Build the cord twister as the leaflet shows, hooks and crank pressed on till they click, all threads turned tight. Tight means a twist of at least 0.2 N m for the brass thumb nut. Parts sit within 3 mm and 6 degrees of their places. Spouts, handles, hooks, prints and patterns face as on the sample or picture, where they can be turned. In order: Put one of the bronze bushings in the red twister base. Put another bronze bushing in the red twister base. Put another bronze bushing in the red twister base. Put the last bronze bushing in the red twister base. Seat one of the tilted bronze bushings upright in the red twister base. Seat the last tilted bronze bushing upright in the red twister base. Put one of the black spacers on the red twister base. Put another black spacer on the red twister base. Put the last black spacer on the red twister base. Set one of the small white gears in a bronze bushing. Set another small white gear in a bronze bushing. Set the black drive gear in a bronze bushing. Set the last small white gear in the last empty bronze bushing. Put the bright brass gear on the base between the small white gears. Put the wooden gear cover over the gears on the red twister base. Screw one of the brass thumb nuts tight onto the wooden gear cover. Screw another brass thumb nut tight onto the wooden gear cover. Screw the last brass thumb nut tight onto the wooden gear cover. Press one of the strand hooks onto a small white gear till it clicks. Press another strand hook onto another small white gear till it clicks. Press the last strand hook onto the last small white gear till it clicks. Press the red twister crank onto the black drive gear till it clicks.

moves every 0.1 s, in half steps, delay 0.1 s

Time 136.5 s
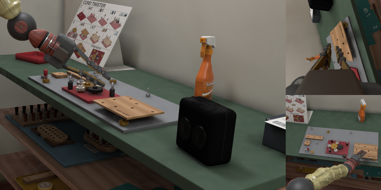C515 R477572567585550513450586492016e348460553

R502498479504488486500
R502498479503488485500
R505500474505482482500
R507506471508474477500
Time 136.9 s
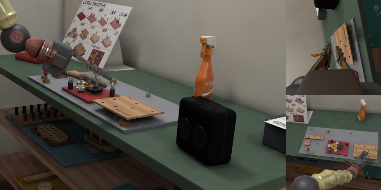C515 R478572563589540522461592491016e353462552

R507512468511468476500
R504518472511470476500
R499512483507482486500
R497504493503494495500
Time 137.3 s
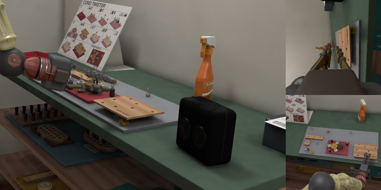C515 R479575557587523543479597490016e370469543

hold
hold
hold
hold
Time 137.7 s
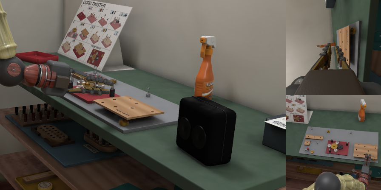C515 R479576556587520546482598491016e372470542

hold
hold
hold
hold
R496496502
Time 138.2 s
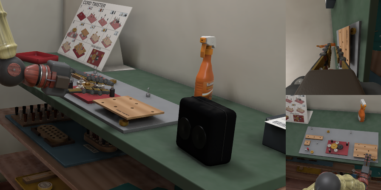C515 R479576556587520545482598491016e372471542

R495494504
Re424552529
hold
hold
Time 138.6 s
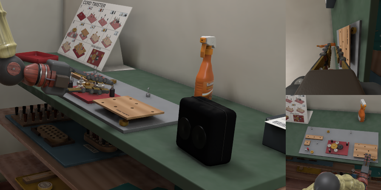C515 R479575557587520545482598491016e372470542

R498480499
R498460499
R496444499
R496440499
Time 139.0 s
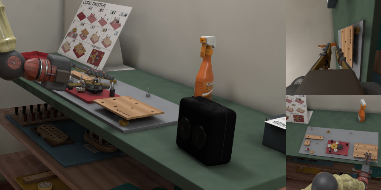C515 R479570557587520545482598491016e369468543

R497448501
R499466502
R500482500
hold
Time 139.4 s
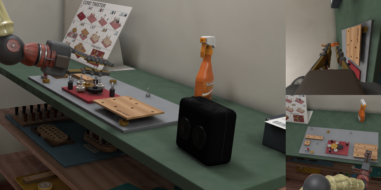C515 R479561557587520545482598491016e362463545

hold
hold
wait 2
R498498499
hold
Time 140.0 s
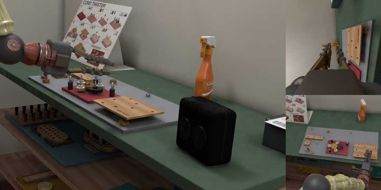C515 R479561557587520545482598491016e362463545

hold
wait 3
R497496501501498498500
hold
R498494499499496497500
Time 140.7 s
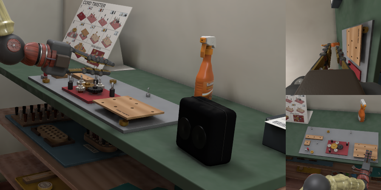C515 R479561557587520546482598491016e362463545

R500492500499496497500
R499492502502496497500
R497492501502496497500
R498492499502494497500
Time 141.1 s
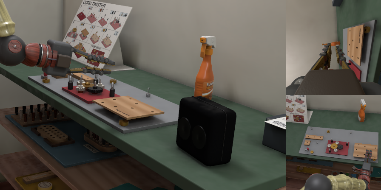C515 R479561557586518548484598491016e363463544

R498490499503494495500
R500492500503494495500
R498494499503496495500
R499494497503496495500
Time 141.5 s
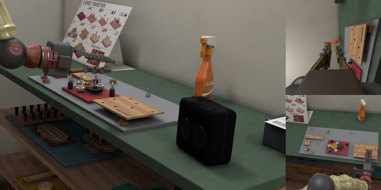C515 R479559557584515552487599492016e366464543

R498496496504494493500
R498498496504494493500
R498498496503496495500
R498498496503498495500
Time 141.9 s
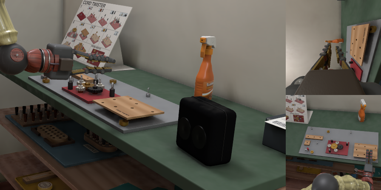C515 R480559556582510556492600495016e369466541

R498498496504498493500
R498500496504498493500
R496500495503498495500
R495500497502498497500
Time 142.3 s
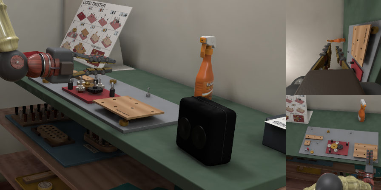C515 R480560555582505557496600497016e373469539

R495500497502498497500
Re578470463
R498498499501500498500
R498496499501500498500
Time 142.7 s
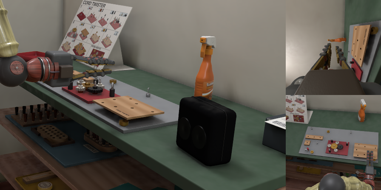C515 R479560554581502559498600499016e374470537

hold
hold
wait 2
R496498502
hold
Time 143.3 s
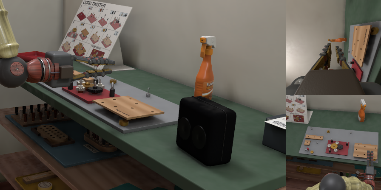C515 R480560554581501559499600499016e375470537

hold
R497518501
R496540502
R497566501
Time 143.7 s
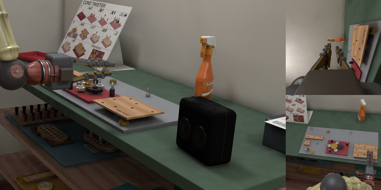C515 R479564554581502559499600499016e376471536

R497578501
R496582499
R496570499
R494552501
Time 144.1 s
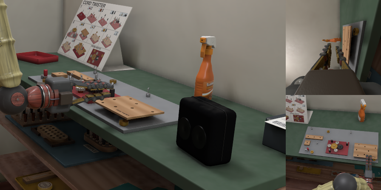C515 R480581554581501559499600499016e387482531

R494532501
R496514502
R497502501
hold
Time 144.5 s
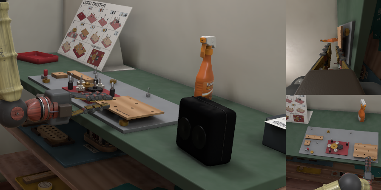C515 R479587554581501559499600499016e392488529

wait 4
R497494501
hold
hold
hold
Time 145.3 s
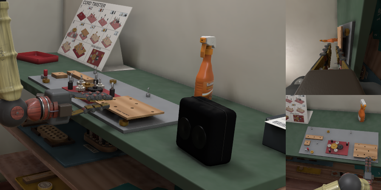C515 R479587554581502559499600499016e392488529

R499512502
R501528503
R507536504500502500500
R513530509
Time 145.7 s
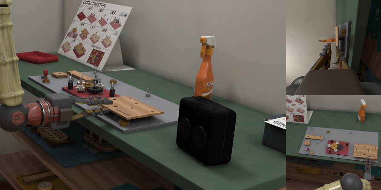C515 R480592555581502559499600499016e394491528

R516518515
R518506517
R518498517
R516496515497500501484
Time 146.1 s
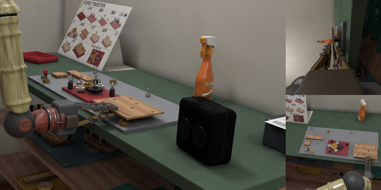C515 R485596557581501558499600499016e399495529

R514496512
R512496510500500500500
hold
R501496503
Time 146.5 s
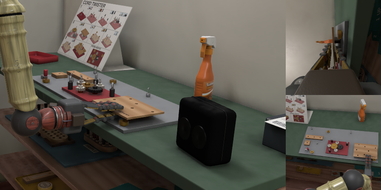C515 R488596560581502558498600499016e401495531

R497496501
hold
hold
hold
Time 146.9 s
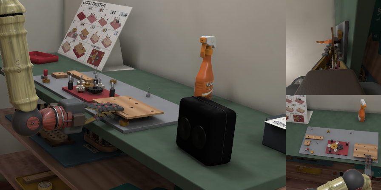C515 R488596560581502558498600499006e401495531

R497482501e488492507
R496464502e476478511
R491444511
R484436521
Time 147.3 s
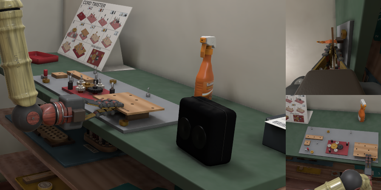C515 R488591560581502558498600499005e398493532

R470454542
R455476564
R448492576
R445496579
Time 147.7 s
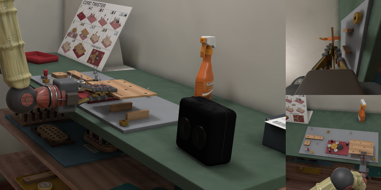C515 R481583571582502558498600499005e391484539

R446498577
R446496577
R445496576
R446498575e478496548
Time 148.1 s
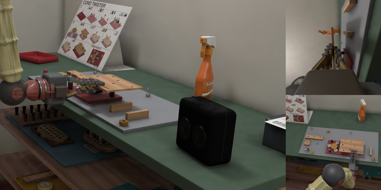C515 R470583588582502557498600499005e386482548

R448498576e478498548
R448496576e478498548
R450496568e480498544
R457498558
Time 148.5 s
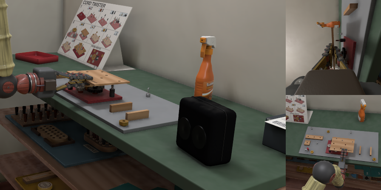C515 R459583605582502557498600499005e381481559

R470496542
R481498526
R491498511
hold
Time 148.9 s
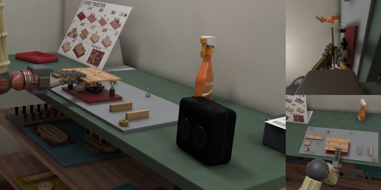C515 R453584614581502558498600499005e377480566

hold
hold
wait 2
R501496496
hold
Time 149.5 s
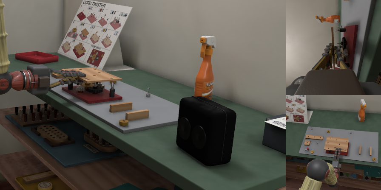C515 R453584614581502558498600499005e377480566

R499496494
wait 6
R499496497
hold
R501498498
R503502499501500498500
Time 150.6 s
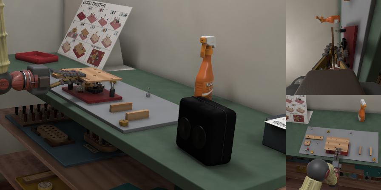C515 R453583613581502558498600499005e378480566

R504504501502500497500
R503506499
R499508497
R498508496
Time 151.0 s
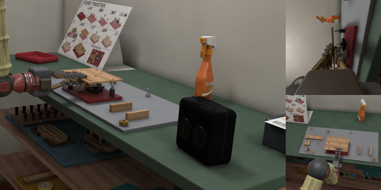C515 R454585614581500558500600500005e380483567

R498508496
R498508496
R499508497
R499508497
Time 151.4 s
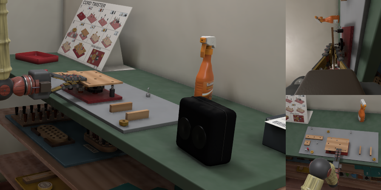C515 R454587614581500558500600500005e381485567

R498508499
R498508499
R499506497
R498506496
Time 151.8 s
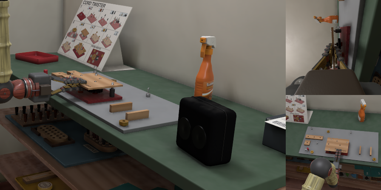C515 R454590614581500558500600500005e383487568

R498506496
R498506499
R498504499
hold
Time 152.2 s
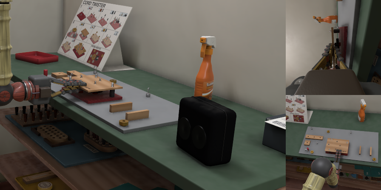C515 R454592614581500558500600500005e384489568

hold
hold
R497496501
hold
hold
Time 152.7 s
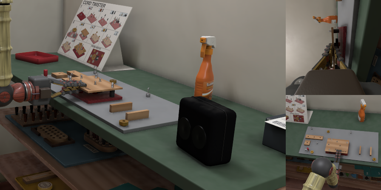C515 R454592614582500558500600500005e385489569

R498496499
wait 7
R498496499500500500510
hold
hold
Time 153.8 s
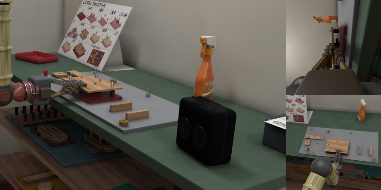C515 R454592614582500558500600500005e384489569

hold
hold
R499498497
R494498494
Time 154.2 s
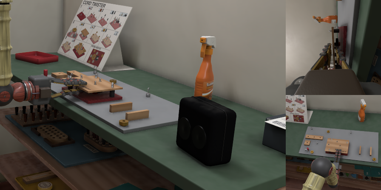C515 R454592614581500558500600500016e384489569

R481498485
R467494478499500502500
R463484476
R469468477
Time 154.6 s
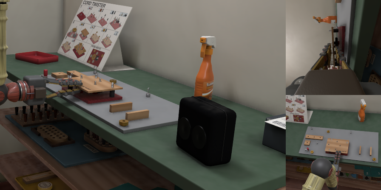C515 R449592611582502558499600499016e383488567

R484442487499500502500
R499420497496500507500
R506412509488502518500
R511424519477506531524
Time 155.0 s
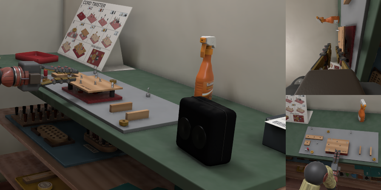C515 R447579609581507558495600496016e373476563

R521452540472506539500
R531480561470506545500
R538496573468502548500
R537502575467496550500
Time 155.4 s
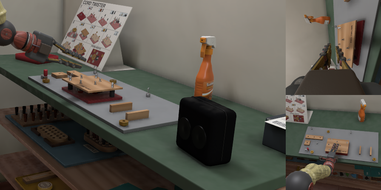C515 R452570620577541549465591478016e352455558

R535502571466494552500
R532500571464492551500
R530500570464492551500
R530502570464492548500
